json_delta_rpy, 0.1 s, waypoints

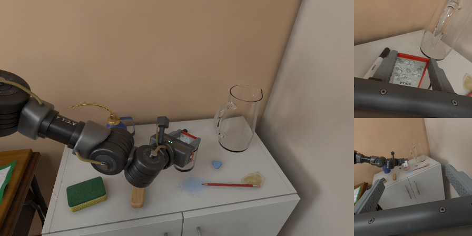R 413 -35 332, 30 95 -7, 95 -31 -5, 110. L 497 712 109, 66 69 -30, 72 -69 0, 55. Camera 353 228 572, 17 77 -61, 98 -19 4

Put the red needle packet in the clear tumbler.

{"right": {"position": {"x": -0.2, "y": -0.3, "z": 0.1}}, "left": {"position": {"x": 0.0, "y": -0.2, "z": 0.6}, "grip": 0.59}}
